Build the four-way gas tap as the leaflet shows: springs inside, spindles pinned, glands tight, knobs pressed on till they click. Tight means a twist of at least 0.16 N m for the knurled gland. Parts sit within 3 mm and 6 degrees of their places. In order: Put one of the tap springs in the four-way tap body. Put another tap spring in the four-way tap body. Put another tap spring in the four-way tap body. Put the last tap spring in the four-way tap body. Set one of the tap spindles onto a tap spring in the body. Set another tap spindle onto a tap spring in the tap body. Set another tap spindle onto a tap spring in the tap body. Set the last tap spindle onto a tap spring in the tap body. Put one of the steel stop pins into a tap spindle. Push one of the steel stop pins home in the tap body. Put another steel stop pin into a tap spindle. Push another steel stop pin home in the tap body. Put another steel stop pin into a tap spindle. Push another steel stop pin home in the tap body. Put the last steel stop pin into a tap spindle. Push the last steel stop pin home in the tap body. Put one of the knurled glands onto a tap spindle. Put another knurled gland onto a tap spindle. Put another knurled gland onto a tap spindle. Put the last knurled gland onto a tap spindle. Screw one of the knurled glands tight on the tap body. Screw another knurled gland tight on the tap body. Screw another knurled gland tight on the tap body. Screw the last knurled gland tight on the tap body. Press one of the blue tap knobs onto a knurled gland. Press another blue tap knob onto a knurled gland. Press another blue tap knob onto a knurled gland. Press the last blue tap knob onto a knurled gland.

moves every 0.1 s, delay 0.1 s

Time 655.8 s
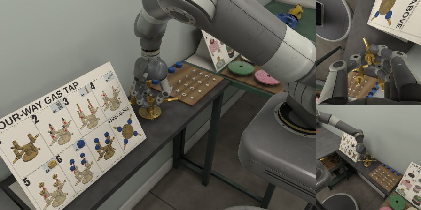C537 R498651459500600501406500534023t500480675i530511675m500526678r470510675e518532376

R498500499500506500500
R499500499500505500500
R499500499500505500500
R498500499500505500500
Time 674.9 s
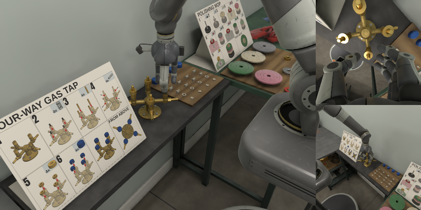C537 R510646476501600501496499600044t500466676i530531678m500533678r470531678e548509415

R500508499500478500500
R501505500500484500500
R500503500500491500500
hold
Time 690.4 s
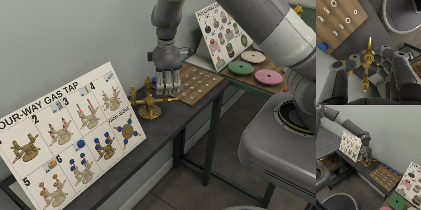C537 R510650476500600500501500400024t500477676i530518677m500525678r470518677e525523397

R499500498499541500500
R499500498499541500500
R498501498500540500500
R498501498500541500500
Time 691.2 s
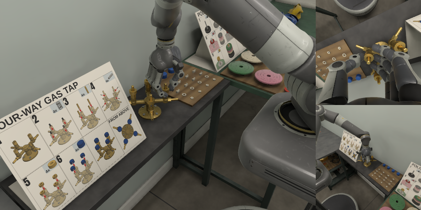C537 R511650476500600501405500470024t500477676i530518677m500524678r470518677e520529392

R498501499500541500500
R498500500500541500500
R498500500500541500500
R498501500500540500500
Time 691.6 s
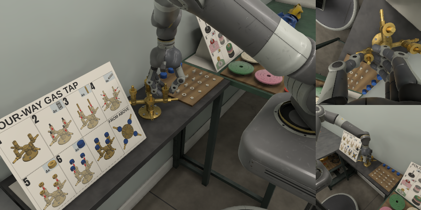C537 R511650476500600501406500533024t500477676i530518677m500524678r470518677e518532390

R498500500500539500500
R498500500500532501500
R499500501500522501500
R499500501500512500500
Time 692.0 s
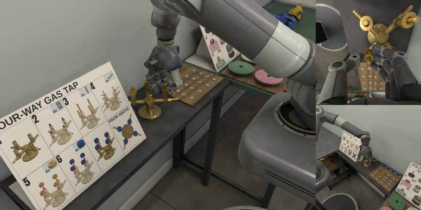C537 R511650476501600501436500577024t500477676i530518677m500524678r470518677e517533390

hold
hold
R500500500500500500500
hold
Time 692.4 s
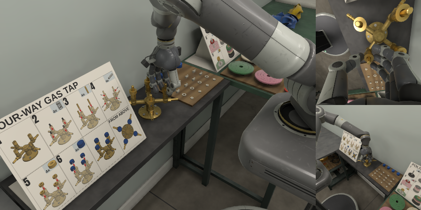C537 R511650476501600501442500581024t500477676i530518677m500524678r470518677e516534389

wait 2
Rt500506498m500495499
Rt500503499m500498499
Rt500499500m500501500
Rt500498500i500502500m500502500r500502500
Rt500497500i500504500m500503500r500504500
Rt500496500i500505500m500504500r500505500
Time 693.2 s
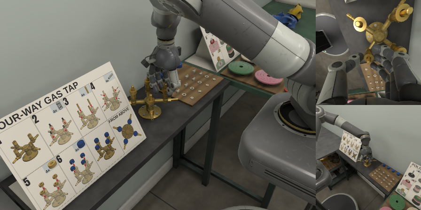C537 R510650476501600501442500581028t500475676i530519677m500526678r470519677e516534389

Rt500492500i500509501m500506500r500510501
Ri500508501m500503500
Rt500495500m500501500r500507501
Rt500498500i500504500
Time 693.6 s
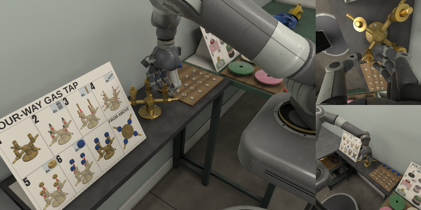C537 R510650476501600501442500581040t500468676i530528678m500531678r470528678e516534389

Rr500502500
R500500500500493500500
R499500501500485500500
R499500501500473500500
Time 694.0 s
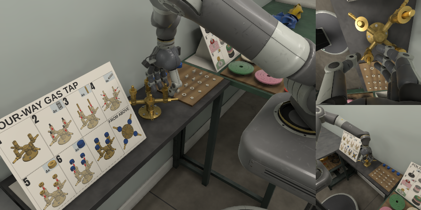C537 R510650476501600501433500574040t500467676i530530678m500530678r470530678e517533390

R500500500500461500500
R500499500500455500500
R500500500500453500500
R500500500500453500500
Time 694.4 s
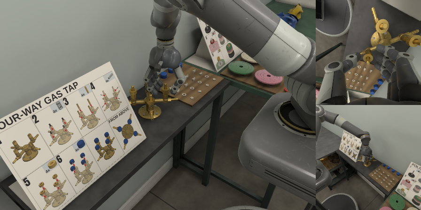C537 R510650476500600501401500517040t500467676i530530678m500530678r470530678e519531391

R501500500500454500500
R500500499500454500500
R500500500500453500500
R500499500500454500500
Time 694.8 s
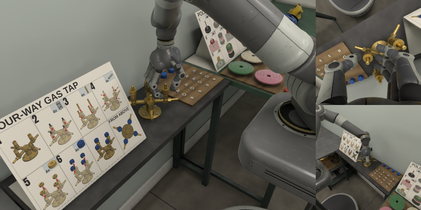C537 R510650476499600501415500447040t500467676i530530678m500530678r470530678e521527394

R500500500500454500500
R500500500500453500500
R500500500500453500500
R500500500500454500500
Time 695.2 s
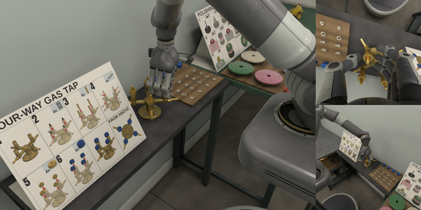C537 R510650476499600500473499404040t500467676i530530678m500530678r470530678e525523397

R501499500500454500500
R500499500500454500500
R500500500500453500500
R500500500500454500500
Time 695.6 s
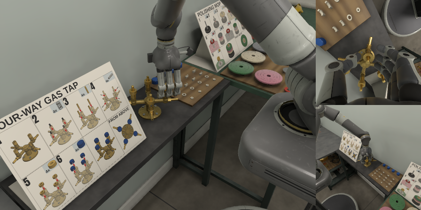C537 R510650476500600499544499410040t500467676i530530678m500530678r470530678e529520400

R500500500500454500500
R501500500500453500500
R500500500500453500500
R500500500500454500500
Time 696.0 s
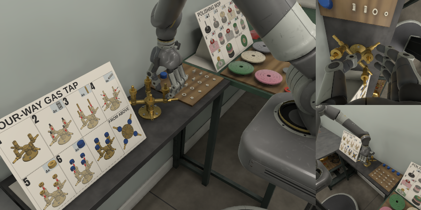C537 R510650476501600499593499462040t500467676i530530678m500530678r470530678e533517404

R500499500500454500500
R500499500500453500500
R500500500500453500500
R500500500500454500500
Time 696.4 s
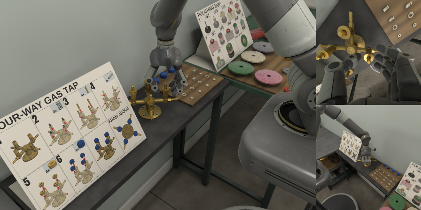C537 R510650476501600500594499534040t500467676i530530678m500530678r470530678e538514409

R500500500500454500500
R500499500499454500500
R501499500499454500500
R500500501500454500500
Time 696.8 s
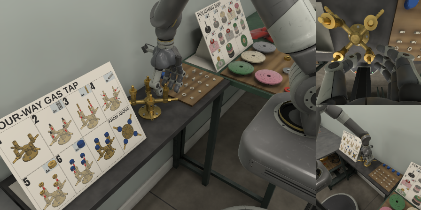C537 R510650476502600500548499588040t500467676i530530678m500530678r470530678e543512413

R500500500500454500500
R500500500500453500500
R500500500500454500500
R500500500500466500500
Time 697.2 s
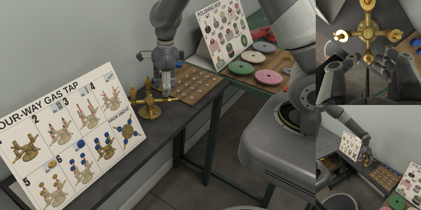C537 R510650476501600501478499597040t500467676i530530678m500530678r470530678e547510418

R500500500499480500500
R500500499499490500500
R500500500
hold
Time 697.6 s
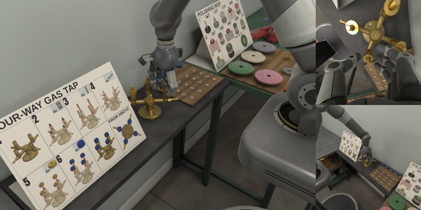C537 R510650476501600501459500591040t500467676i530530678m500530678r470530678e548510419

Rt500504500i500498500m500497500r500497500
Rt500512500i500489500m500489500r500489500
Rt500504499i500499500m500498500r500499500
Rt500503500i500499500m500498500r500498500
Rt500501500i500495500m500494500r500495500
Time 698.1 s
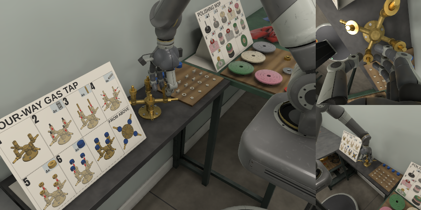C537 R510650476501600501459500591028t500474676i530525678m500525678r470525678e548510419

Rt500501500i500495500m500494500r500495500
Ri500495500m500494500r500495500
Rt500503499i500500499m500498499r500499500
Rt500508498i500498499m500496498r500498499
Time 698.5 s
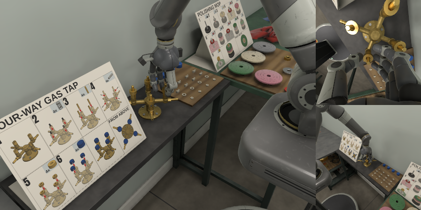C537 R510650476501600501459500591025t500474676i530521677m500523679r470520678e548510419

Rt500512496i500496498m500493497r500496498
Rt500513496m500492497r500495498
Ri500496499m500491497
Rm500490497
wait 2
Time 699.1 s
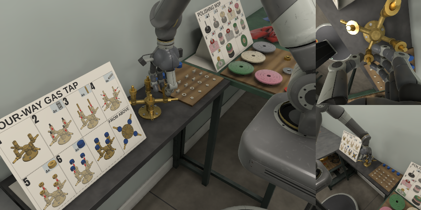C537 R510650476501600501459500591024t500477676i530516676m500524679r470516676e548510419

R500499501500508500500
R500499501500518500500
R500500501501528500500
R500500501501536500500
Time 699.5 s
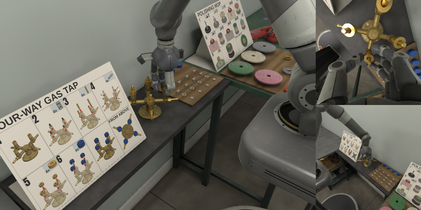C537 R510650476501600501484499599024t500477676i530516676m500524679r470516676e547510417

R500499501500539500500
R500499501500539500500
R501500501500538500500
R501500500500538500500
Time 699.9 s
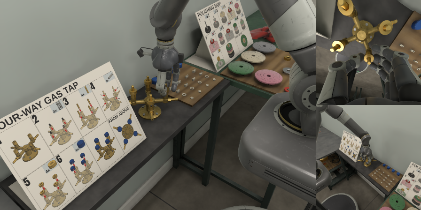C537 R510650476501600500543499590024t500477676i530516676m500524679r470515676e543512414

R501500500500539500500
R501500500500539500500
R501500500500539500500
R501500500500539500500
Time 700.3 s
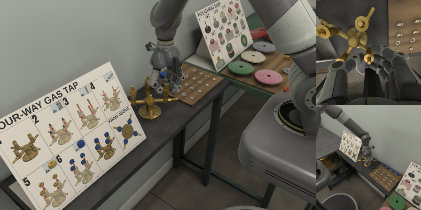C537 R510650476501600500587499549024t500477676i530516676m500524679r470515676e539513410

R501499499500538500500
R501500499500538500500
R501500499500539500500i500499500m500488497r500499500
R501500499500539500500
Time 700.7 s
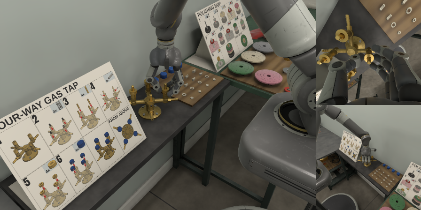C537 R510650476501600499600499491024t500477676i530516676m500524679r470515676e535515406

R501500499500538500500
R501500498500538500500
R500500498500538500500
R500500498500539500500
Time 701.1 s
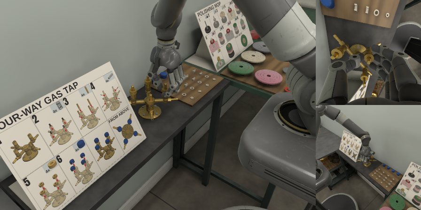C537 R510650476500600499577500436024t500477676i530515676m500524679r470515676e531518403

R500500498500539500500
R500500498500538500500
R500500498499538500500
R499500498499539500500
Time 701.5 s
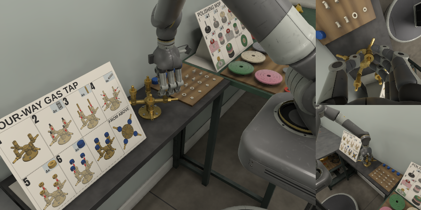C537 R511650476500600499526499404023t500477676i530515676m500524679r470515676e527521399

R499501498500539500500
R499500498500538500500
R499500498500538500500
R498501498500539500500
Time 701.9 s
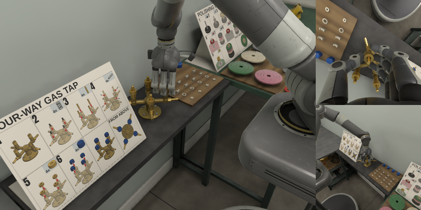C537 R511650476499600500466500406023t500477676i530515676m500524679r470515676e524524396

R498500498500538500500
R498500499500538500500
R498501499500539500500
R498500499500539500500
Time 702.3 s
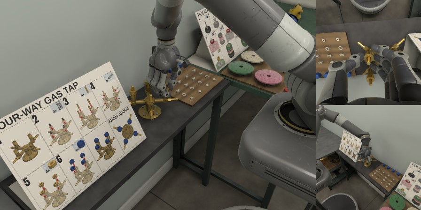C537 R511650476500600500419500442023t500477676i530515676m500523679r470515676e521527394

R498500499500538500500
R498501499500538500500
R498500500500539501500
R498500500501539500500
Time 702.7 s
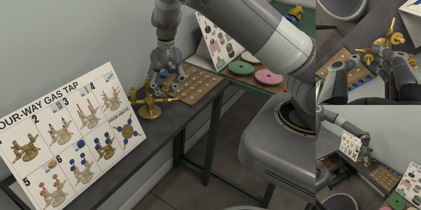C537 R511650476500600501400500499023t500477676i530515676m500523679r470515676e519530392

R498501500500539500500
R498500500500538500500
R498500501500538500500
R498501501500537500500
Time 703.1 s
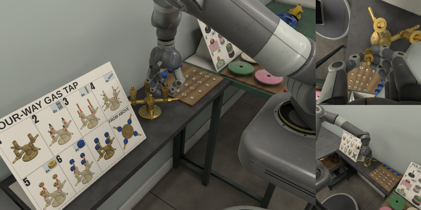C537 R510650476501600501417500556023t500477676i530515676m500523679r470515676e517532390

R499500501500530500500
R499500501500522500500
R499500501500512500500
R499500501
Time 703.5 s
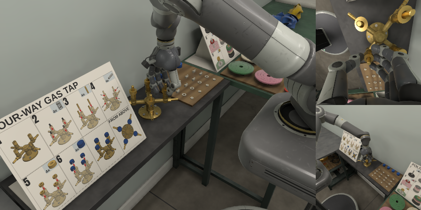C537 R510650476501600501441500581023t500477676i530515676m500523679r470515676e516534390

hold
hold
R500500500500500500500
hold
hold
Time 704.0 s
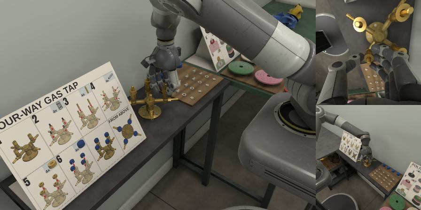C537 R510650476501600501442500581024t500476676i530515676m500524679r470515676e516533389

Rt500510497m500488496
Rt500506498m500492498
Rt500501500m500499500
Rt500499500i500501500m500501500r500501500
Rt500497500i500503500m500503500r500503500
Rt500497499i500505500m500504499r500505500
Rt500494500i500508501m500506500r500510501
Rt500493499i500510501m500505499r500511501
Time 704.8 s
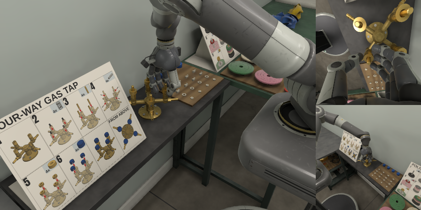C537 R510650476501600501442500581032t500473676i530520676m500528679r470519676e516533390

Rt500495500i500509501r500510501
Ri500507501m500501499
Ri500504501
R500500500500497500500m500499500r500502501
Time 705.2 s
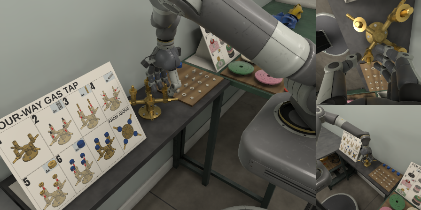C537 R510650476501600501442500581039t500468676i530529677m500531678r470529677e516533390

R500500501500490500500
R499500501500480500500
R500500500500466501500
R500500500500457501500
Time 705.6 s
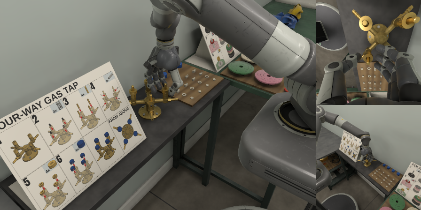C537 R510651476500600501419500558038t500468676i530529678m500530678r470530678e517532391

R500500500500454500500
R500500500500453499500
R500499500500453500500
R500500500500454500500
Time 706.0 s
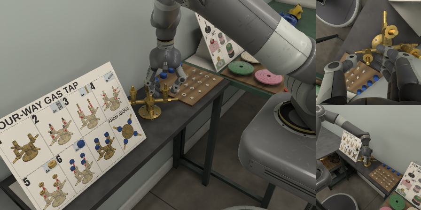C537 R510650476499600501401500489038t500468676i530529678m500530678r470530678e520529393

R501500500500454500500
R500500500500453500500
R500500500500453500500
R500500500500454500500
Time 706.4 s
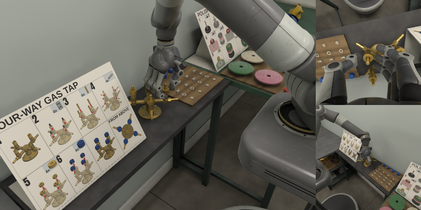C537 R510651476499600500433500426038t500468676i530530678m500530678r470530678e523526395

R500499500500454500500
R500500499500453500500
R500500500500454500500
R501500500500454500500
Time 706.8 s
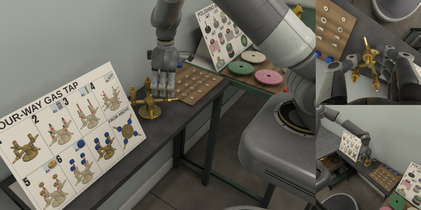C537 R510651476500600499499499400038t500468676i530530678m500530678r470530678e526522399

R500499500500454500500
R500500500500453500500
R500500500500453500500
R501500500500454500500
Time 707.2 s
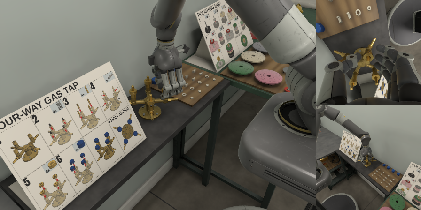C537 R510651476500600499566499425038t500468676i530530678m500530678r470530678e530519402

R500499500500454500500
R500499500500453500500
R500500500500453500500
R500500500500454500500
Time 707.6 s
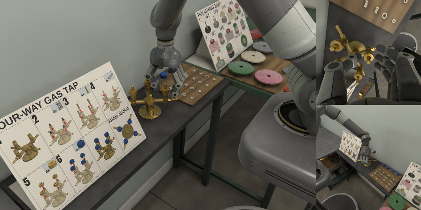C537 R510651476501600499599499489038t500468676i530530678m500530678r470530678e535515406

R500499500500454500500
R500499500499454500500
R500500501499454500500
R500500501500453500500
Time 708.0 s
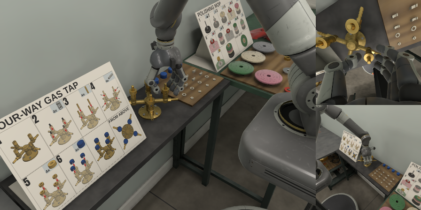C537 R510650476502600500582499557038t500468676i530530678m500530678r470530678e540513411

R500500500500453500500
R501500499500454500500
R500500500500454500500
R500500500499454500500
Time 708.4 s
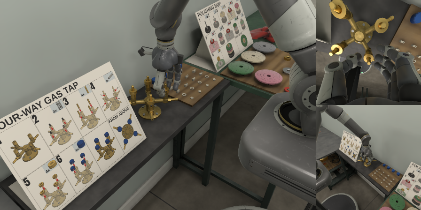C537 R510651476502600501523499597038t500468676i530530678m500530678r470530678e544511415

R500500500499454500500
R500500500500459500500
R500500500500472500500
R500499500500485500500
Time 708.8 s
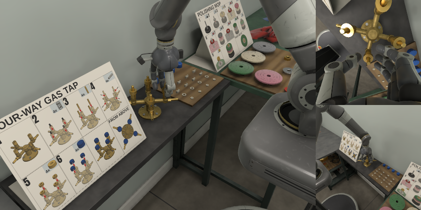C537 R510651476501600501464499593038t500468676i530530678m500530678r470530678e548510419

hold
R501500499500499500500
Rt500502500i500498500m500497500r500497500
Rt500510500i500490500m500489500r500489500
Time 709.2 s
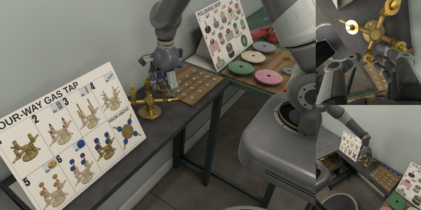C537 R510650476501600502459499591038t500468676i530529678m500530678r470530678e549510419

Rt500502500i500499500m500499500r500498500
Rt500501500i500499500m500498500r500498500
Rt500505500i500495500m500499500r500495500
Rt500505500i500495500m500499500r500494500
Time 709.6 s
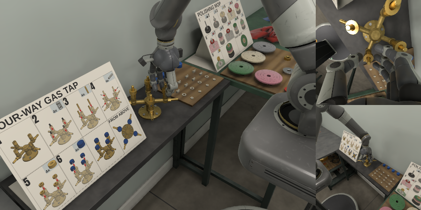C537 R510650476501600502459499591030t500472676i530525678m500525678r470525678e549510419

Rr500494500
Rt500501500i500500499m500498500r500499500
Rt500505498i500499499m500495499r500498499
Rt500509497i500497499m500493498r500496498
Rt500511496i500496499m500493498
Rt500511496i500495499m500492498r500496499
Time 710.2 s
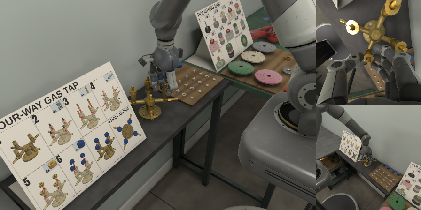C537 R510651476501600501459499591025t500476676i530520677m500524678r470517677e549510419

R499500501r500497499
Rm500491498
hold
hold
R499500501500509500500
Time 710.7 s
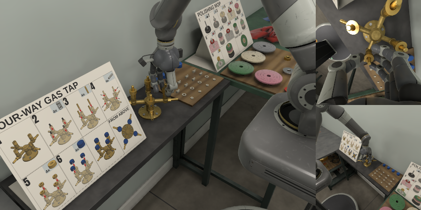C537 R510651476501600501459499591024t500477675i530516676m500524679r470514676e549510419

R499500501500518500500
R499500501500528500500m500491497
R500500501500536501500
R500500501500539501500
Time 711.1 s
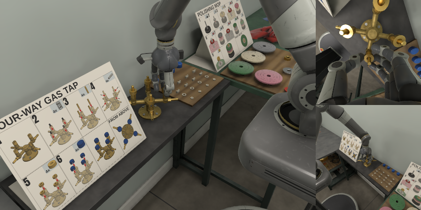C537 R510651476501600501491499600024t500477675i530516676m500524679r470514676e546510417

R500500501500539500500
R500500501500539500500
R500500501500539500500
R501500501500539500500
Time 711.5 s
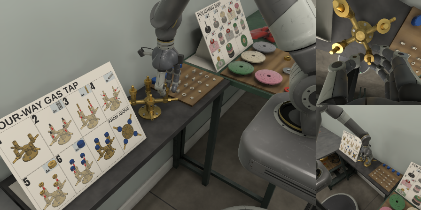C537 R510651476501600500550499587024t500477675i530516676m500524678r470514676e542512413

R501500500500539500500
R501500500500538500500
R501500500500538500500
R501500500500539500500
